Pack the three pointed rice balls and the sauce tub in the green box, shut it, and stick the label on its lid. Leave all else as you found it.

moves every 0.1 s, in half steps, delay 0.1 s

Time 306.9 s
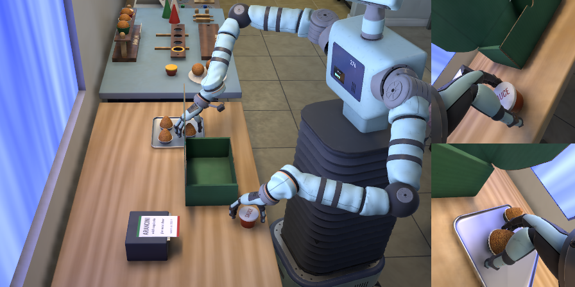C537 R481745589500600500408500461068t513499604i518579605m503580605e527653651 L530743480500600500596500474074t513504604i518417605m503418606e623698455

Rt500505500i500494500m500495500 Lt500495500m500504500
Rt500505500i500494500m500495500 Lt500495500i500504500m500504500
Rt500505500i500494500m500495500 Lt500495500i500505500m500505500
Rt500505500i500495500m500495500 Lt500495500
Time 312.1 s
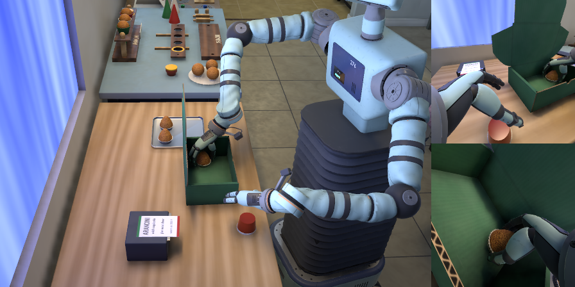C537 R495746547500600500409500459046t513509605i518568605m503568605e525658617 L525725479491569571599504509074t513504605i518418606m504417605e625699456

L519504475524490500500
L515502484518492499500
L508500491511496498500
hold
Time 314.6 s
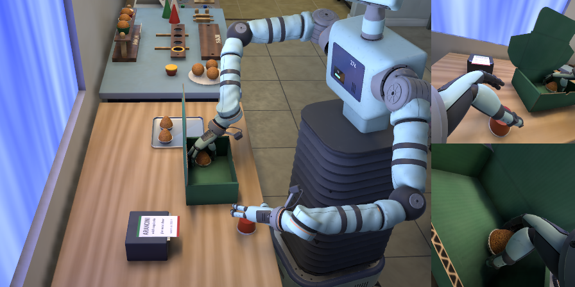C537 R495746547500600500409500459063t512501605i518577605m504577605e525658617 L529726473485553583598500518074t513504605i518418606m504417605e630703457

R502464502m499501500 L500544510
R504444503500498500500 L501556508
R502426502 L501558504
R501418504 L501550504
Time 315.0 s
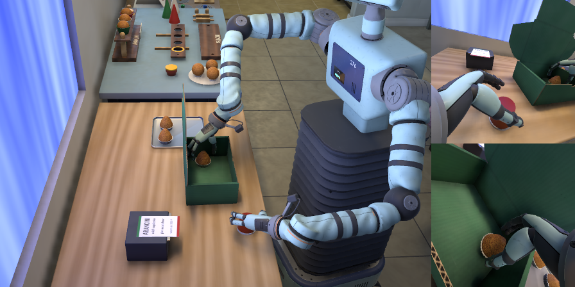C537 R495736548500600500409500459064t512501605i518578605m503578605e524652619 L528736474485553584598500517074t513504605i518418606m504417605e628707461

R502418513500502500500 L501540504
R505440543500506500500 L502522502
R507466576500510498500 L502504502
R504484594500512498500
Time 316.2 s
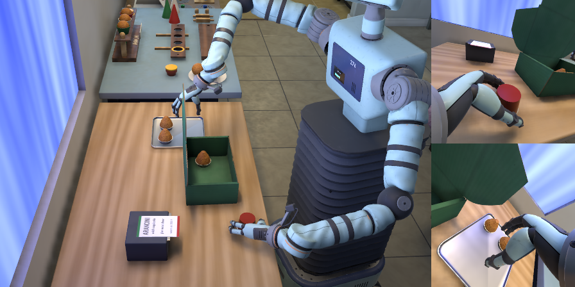C537 R477724589501600500402501481064t512501605i518578605m503578605e528639650 L528744475485553583598500518074t513504605i518418606m504417605e626710464

R422508551500512502500
R435506543500512502500
R454504531500508502500
R475500516
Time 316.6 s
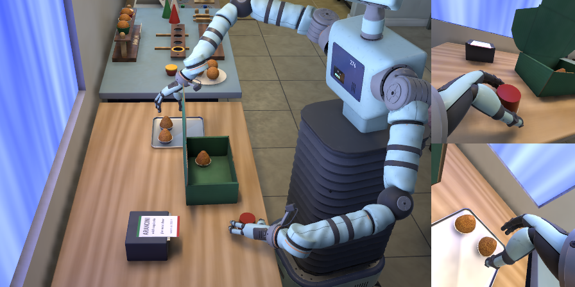C537 R461726599500600499401500490064t512501605i518578605m503578605e527643651 L528744475485553583598500518074t513504605i518418606m504417605e627710464

R493496505502502500500
hold
hold
hold
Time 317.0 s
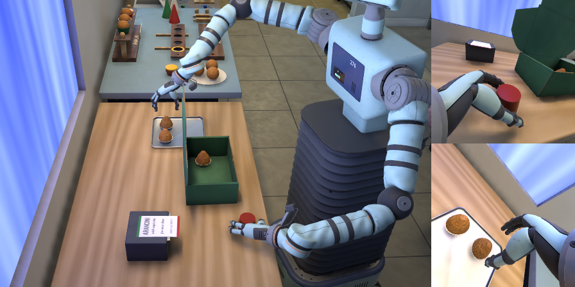C537 R459726601500600500400500491064t512501605i518578605m503578605e527644649 L528744475485553583598500518074t513504605i518418606m504417605e627710464

hold
Rt500498500i499502500m500502500 Lt500496500i500504500m500505500
hold
Lt500496500m500505501
Lt500496499i500503499m500505500
Lt500496500i500503500m500505500
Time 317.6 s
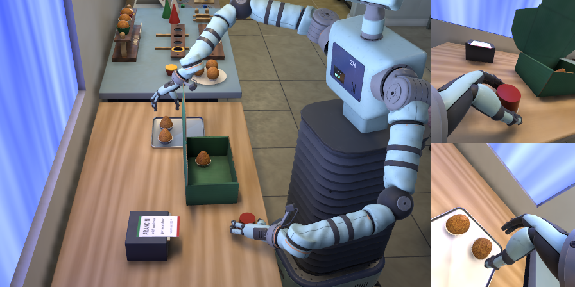C537 R459726600500600500400500491068t512499605i517579605m503579605e527644649 L528744475485553583598500518066t513500605i518422606m504422605e627710464

Lt500496500i500504500m500505500
Lt500495500i500505500m500505500
Lt500495500m500505500
Lt500496500i500504500m500505500
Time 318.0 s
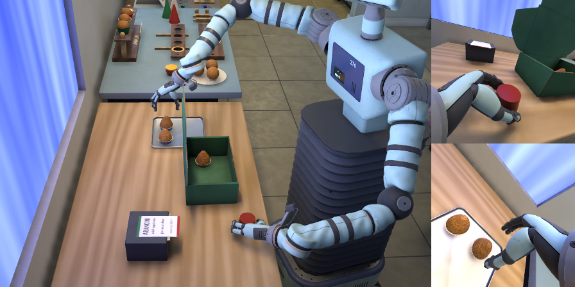C537 R459726600500600500400500491068t512499605i517579605m503580605e527644649 L528744475485553583598500518056t513496605i518426606m504428605e627710464

Lt500495500i500505500m500505500
Lt499500500i500505500m499500500
Li500505500m500499500
Li500505500
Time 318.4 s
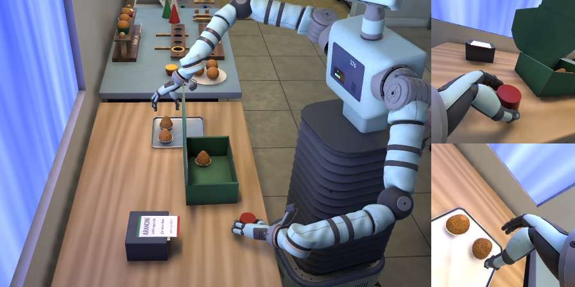C537 R459726600500600500400500491068t512499605i517579605m503580605e527644649 L528744475485553583598500518049t513493605i518432605m503431606e627710464

Lt500499500i500501500m500501500
Lt500494500i500502500m500502500
Lt501491500i500503500m500503500
R502510500500504500500 L502492500498500500500
R502536500500512500500 L502484502490500498500i500505499m500503499
R502554502500514500500 L499476504480500497500t500493500m500504499
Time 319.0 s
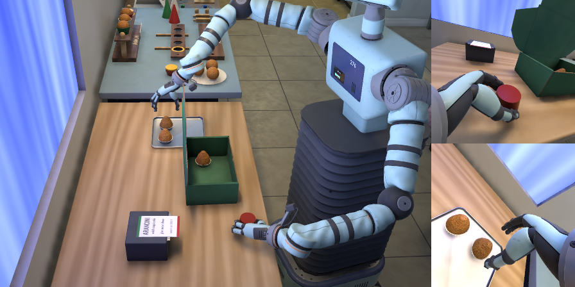C537 R459727600500600500400500492068t512499605i517580605m503580605e527645649 L529744475485554583598500518047t513492605i518433606m503431606e627710464

R502558502500508502500 L497474504472500495500
R502554500500504502500 L497474504466500496500
R502546500 L499478504464500496500
R504532503 L499484506467500494500
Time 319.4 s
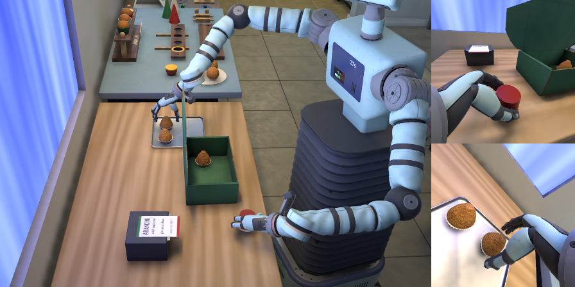C537 R459740600500600500400500499068t512499605i517580605m503580605e525653645 L528740475487570571598500518047t513492605i518434605m503432605e629705459

L497486506467500494500
R502500502 L497488506465500494500
L497490506465500494500
L497492506467500494500
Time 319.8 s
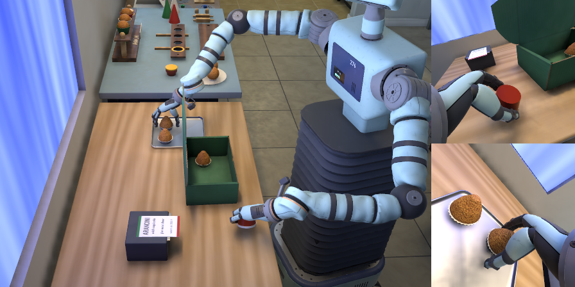C537 R459745600500600500400500499068t512499605i517580605m503580605e525657644 L527738475491586549598500518047t513492605i518435605m503432605e628698454

R502496500 L497492508467500494500
L497492508465500494500
L497494506465500494500
L497496508465500494500
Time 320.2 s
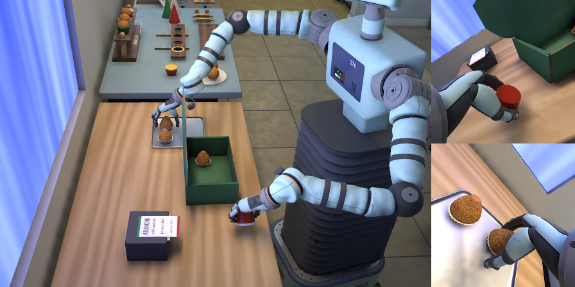C537 R459745600500600500400500499068t512499605i517580605m503580605e525657644 L526738475495597525598500518047t513492605i518435605m503432605e624696453

L497496508465500492500
L497496508465500492500
L497498508467500494500
L497498506467500494500
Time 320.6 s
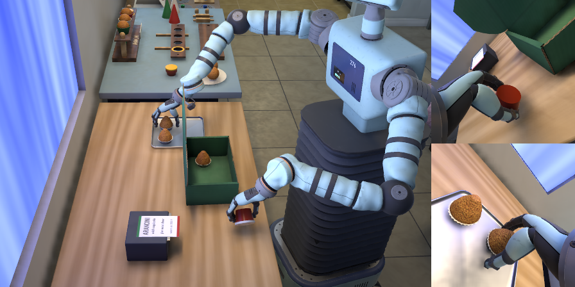C537 R459745600500600500400500499068t512499605i517580605m503580605e525657644 L525738476501600498598500518047t513492605i518435605m503432605e618696455

L497500508465500494500
L497500508465500494500
L499502508465500494500
L497504506465502494500
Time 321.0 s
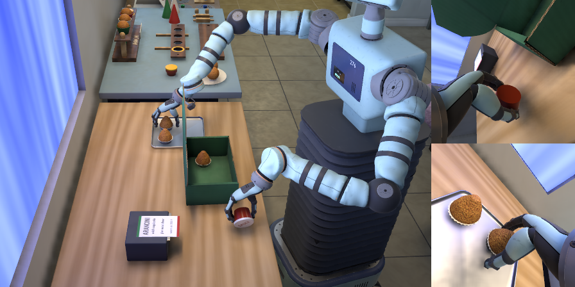C537 R459745600500600500400500499068t512499605i517580605m503580605e525657644 L524738476505596472598500518047t513492605i518434605m503432605e612698458

L497506506465500494500
L497508506465500494500
L497510506467500494500
L499510506470500495500
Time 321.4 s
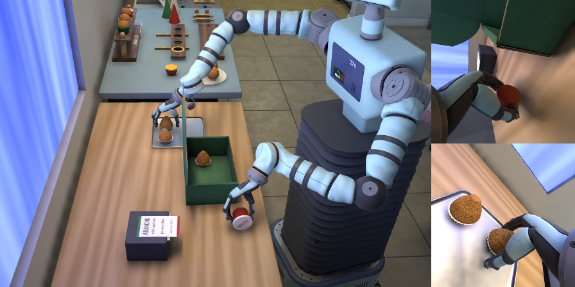C537 R459745600500600500400500499068t512499605i517580605m503580605e525657644 L523740476510584447598500518047t513492605i518434605m503432605e606701464

L501508504480500497500
L502506502490500498500
hold
hold
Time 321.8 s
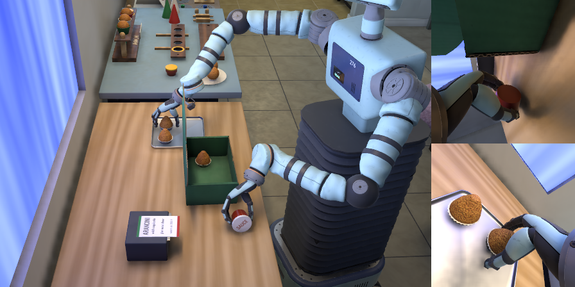C537 R459745600500600500400500499068t512499605i517580605m503580605e525657644 L523742476512574434598500518047t513492605i518434605m503432605e603703468

hold
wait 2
L502498498
R504496499
hold
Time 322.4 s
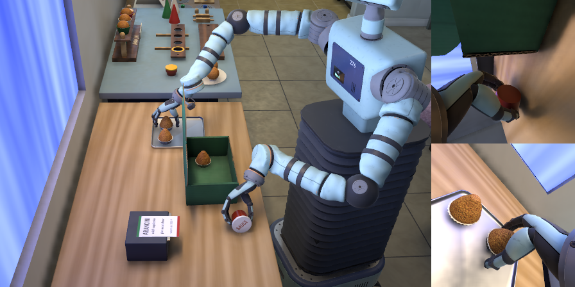C537 R459745600500600500400500499068t512499605i517580605m503580605e525657644 L523743476512574434598500518047t513492605i518434605m503432605e603703468

R502496500
hold
Rt500502500i500498500m500498500 Lt500494500i500503500m500502500
Rt500504500i500496500m500495500 Lt500498500i500501500m500501500
Rt500504500i500496500 Lt500501500i500499500m500499500
Rt500504500i500496500m500495500 Lt500501500i500499500m500499500
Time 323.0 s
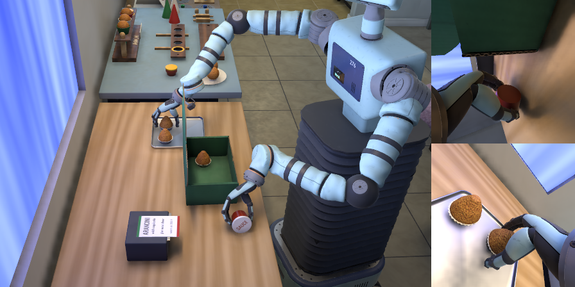C537 R459745600500600500400500499064t513501605i517578605m503578605e525657644 L523743476512574434598500518047t513493605i518434605m503431605e603703468

Rt500504500i500496500m500495500 Lt500502500i500498500m500498500
Rt500504500i500496500m500495500 Lt500502500i500498500m500497500
Rt500504500i500495500m500495500 Lt500505500i500494500m500494500
Rt500504500i500495500m500495500 Lt500510500i500487500m500489500
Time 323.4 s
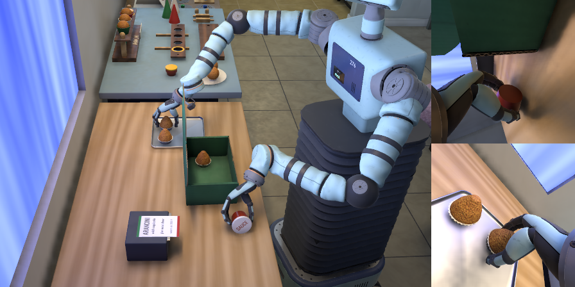C537 R459745600500600500400500499054t513505605i517573605m503572605e525657644 L523743476512574434598500518051t513495605i518432605m503430605e603703468

Rt500504500i500495500m500495500 Li500487500m500490500
Rt500499500i500501500m500495500 Lt500505500
Rt500503500i500499500m500499500
Rt500505500i500498500
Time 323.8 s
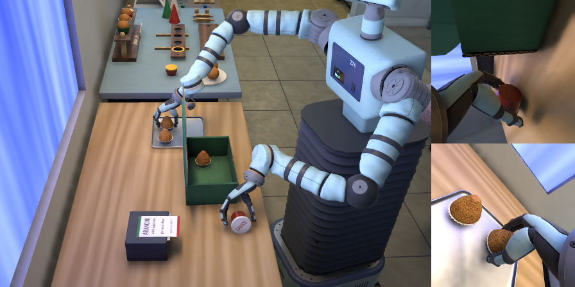C537 R459745600500600500400500499049t513507605i517569605m503567606e525657644 L523743476512574434598500518073t513504605i518419605m503419605e603703468

R504494501t500507500i500497500
R502480500 L504496499506500501500
R502460500i500496500m500498499 L504496499516500503500
R506438499 L502494498526500504500
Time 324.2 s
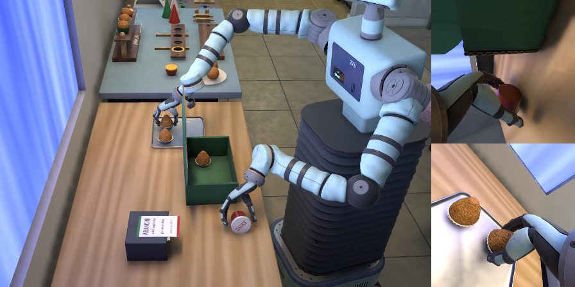C537 R459742600500600500400500500048t513508605i517569605m503568606e525656644 L523743476512577437598500518074t513504605i518418605m503418605e603703467

R511422496t500504500 L503494496533500508500
R533424485 L505494495537500509500
R558438472500498500500 L505494495537500507500
R578460461 L503494496537500507500
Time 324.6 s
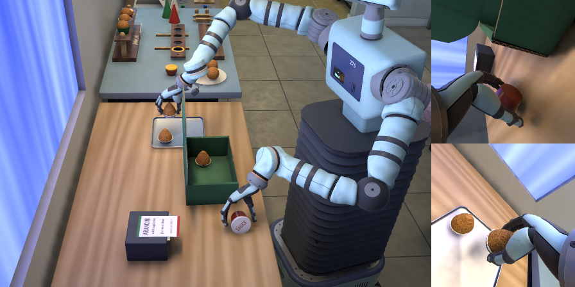C537 R464727598499600500400499499047t513508605i517569606m503567605e526645648 L523743476507590458598500518074t513504605i518418605m503418605e608701463

R589480455500496498500 L503496494537500507500e522482478
R591488447 L503496492537500507500
R588490440500496498500 L503496494537500507500
R579492431 L503498494537500507500
